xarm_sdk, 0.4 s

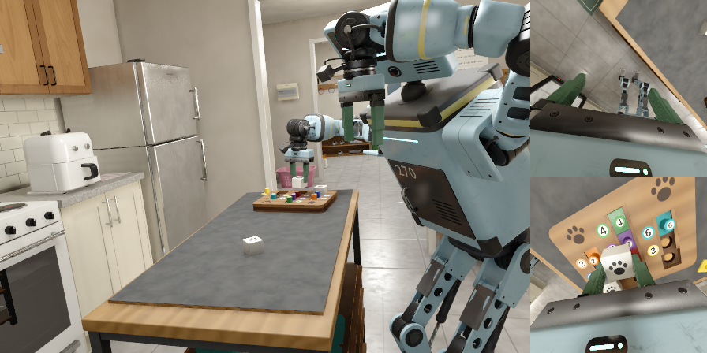R 311 -486 962, 5 -3 -100, 63 -77 6, 45. L 421 263 1189, 0 0 -100, 0 -100 0, 110. Base. Camera 814 999 1275, -23 -96 -18, -96 25 -10
right.set_servo_cartesian([310.7, -485.9, 962.4, 176.8, -0.9, 39.5])
right.set_gripper_position(348)
left.set_servo_cartesian([421.1, 263.4, 1188.8, 179.9, -0.1, 0.1])
left.set_gripper_position(850)
base.move(0.0, 0.0, 0.0)

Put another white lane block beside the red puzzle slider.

right.set_servo_cartesian([279.9, -565.3, 946.9, 176.3, 0.1, 50.4])
right.set_gripper_position(291)
left.set_servo_cartesian([421.3, 263.7, 1187.9, 180.0, 0.0, 0.1])
base.move(0.1, 0.1, 0.0)
